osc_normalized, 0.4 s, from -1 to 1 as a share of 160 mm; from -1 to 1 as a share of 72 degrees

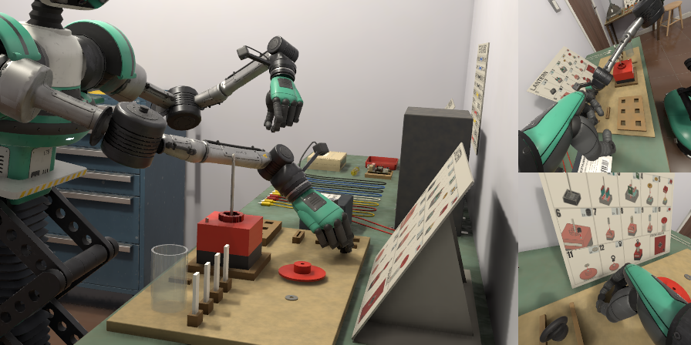R 672 99 39, 36 35 -87, 70 -72 0, 4, tips 15 33 124, 16 58 125, 7 44 69, -10 40 62, -21 39 55. L 466 283 236, -15 -8 -99, -46 89 0, 16, tips 17 -25 107, 17 -69 108, 6 -44 74, -10 -40 66, -21 -39 60. Base. Camera 800 -1215 438, -23 95 -19, 97 24 4

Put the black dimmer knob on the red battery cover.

[-0.014, -0.060, 0.266, 0.000, -0.001, 0.021, 1.00, 0.000, 0.000, 0.000, 0.000, 0.000, 0.000, 0.000, 0.001, -0.020, 0.001, -0.001, -0.011, -0.005, 0.001, -0.013, 0.000, 0.000, 0.000, 0.000, 0.000, 0.000, 0.66, 0.000, 0.000, 0.000, 0.000, 0.000, 0.000, 0.000, 0.000, 0.000, 0.000, 0.000, 0.000, 0.000, 0.000, 0.000, 0.000, 0.000, 0.000]
